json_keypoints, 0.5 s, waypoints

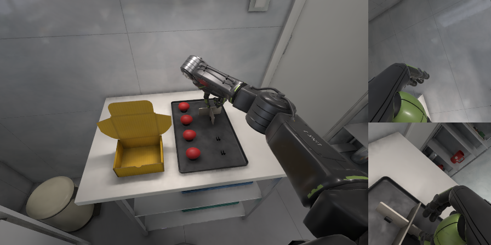R 621 -272 903, 0 -1 -100, -3 -100 1, 23, tips 15 28 124, 23 66 126, 6 66 125, -10 40 66, -21 39 59. L 273 466 1201, 72 -68 11, -68 -67 31, 96, tips 15 12 123, 21 -106 124, 4 -106 125, -13 -107 122, -28 -104 102. Base. Head -13 46. Camera 100 -17 1376, 67 -16 -72, -23 -97 0
{"right": {"points": [621.0, -270.9, 1022.8, 621.9, -250.4, 902.6, 620.4, -293.1, 902.9], "thumb": [14.7, 28.0, 124.5], "index": [23.3, 65.7, 125.7], "middle": [6.4, 65.7, 125.2], "ring": [-9.9, 39.9, 65.8], "little": [-21.4, 38.7, 59.5]}, "left": {"points": [185.9, 547.5, 1187.7, 233.4, 427.1, 1219.6, 312.0, 504.4, 1183.4], "thumb": [15.0, 12.0, 123.1], "index": [21.1, -105.6, 124.2], "middle": [3.9, -106.2, 125.3], "ring": [-12.6, -106.9, 121.5], "little": [-28.1, -104.4, 102.2]}, "base": [0.0, 0.0, 0.000], "head": [-0.231, 0.803]}

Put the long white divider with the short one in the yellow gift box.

{"right": {"points": [616.7, -269.0, 978.3, 619.7, -247.8, 858.3, 615.6, -290.2, 858.3], "thumb": [14.7, 27.3, 124.5], "middle": [6.4, 66.4, 125.1], "ring": [-10.0, 39.9, 65.7], "little": [-21.2, 38.6, 59.4]}, "left": {"points": [186.0, 547.5, 1187.5, 233.4, 427.1, 1219.4, 312.1, 504.4, 1183.4]}, "base": [0.0, 0.1, 0.000]}
